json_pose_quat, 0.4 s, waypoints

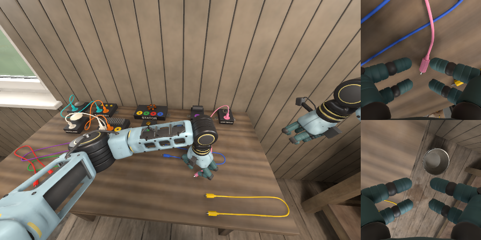R 483 -375 147, 17 6 -98, 34 -94 0, 22, tips 19 -19 109, 19 20 109, -19 19 109, -19 -20 109. L 402 -41 29, 1 -1 -100, -58 -81 1, 22, tips 19 19 109, 19 -19 109, -19 -20 109, -19 20 109. Base. Camera 137 5 527, 73 6 -68, 8 -100 0
{"right": {"position": [0.483, -0.375, 0.147], "rotation": [0.015, -0.981, -0.172, -0.088], "gripper": 0.022, "thumb": [0.019, -0.019, 0.109], "index": [0.019, 0.020, 0.109], "middle": [-0.019, 0.019, 0.109], "ring": [-0.019, -0.020, 0.109]}, "left": {"position": [0.402, -0.041, 0.029], "rotation": [0.006, 0.952, -0.306, 0.006], "gripper": 0.022, "thumb": [0.019, 0.019, 0.109], "index": [0.019, -0.019, 0.109], "middle": [-0.019, -0.020, 0.109], "ring": [-0.019, 0.020, 0.109]}, "base": [0.000, 0.000, 0.000]}

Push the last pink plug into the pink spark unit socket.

{"right": {"middle": [-0.019, 0.020, 0.109], "ring": [-0.019, -0.019, 0.109]}, "left": {"position": [0.409, -0.064, 0.030], "rotation": [0.011, 0.905, -0.426, 0.016], "middle": [-0.019, -0.019, 0.109], "ring": [-0.019, 0.019, 0.109]}}
